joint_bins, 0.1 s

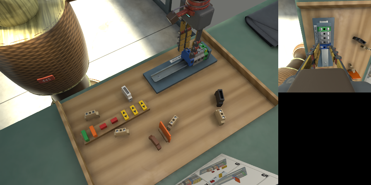R joints -61 25 31 84 -2 37 -38, 334 531 109, 3 1 -100, 98 19 4, 37. Torso joints 261. Camera 738 235 644, -48 12 -87, 33 94 -5

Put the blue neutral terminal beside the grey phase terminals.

128 129 128 127 128 127 128 52 128
